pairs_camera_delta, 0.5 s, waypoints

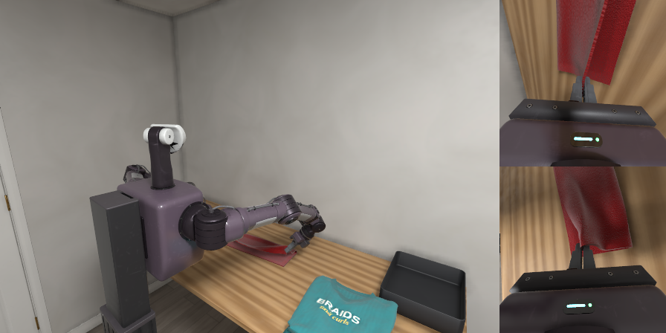R 191 417 1293, -60 71 36, 64 17 75, 3. L -237 346 1556, 29 75 60, -50 65 -57, 3. Base. Camera 779, 0 -97 -24

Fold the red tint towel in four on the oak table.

R: position x=-5 y=+16 z=-3 rotation rx=-1.5 ry=+0.0 rz=+1.5 grip=-3 | L: position x=-7 y=+29 z=-3 rotation rx=+3.8 ry=+0.6 rz=-2.8 grip=-3 | base forward=+0 left=+0 turn_left=+0.0
